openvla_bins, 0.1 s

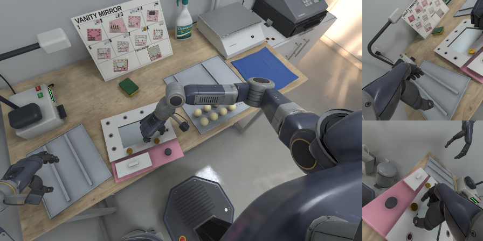R -114 71 706, -4 44 90, -84 48 -27, 32, tips 16 11 124, 15 73 125, 7 44 74, -10 41 66, -21 39 60. L -414 172 533, -3 44 90, 17 89 -42, 74, tips 15 -2 125, 21 -91 126, 4 -91 125, -13 -92 122, -28 -94 108. Base. Camera 1611, 3 -44 -90

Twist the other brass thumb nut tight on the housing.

128 128 128 128 128 128 63 128 129 128 128 128 128 128 128 128 128 128 128 128 128 128 128 128 128 128 128 128 199 128 128 128 128 128 128 128 128 128 128 128 128 128 128 128 128 128 128
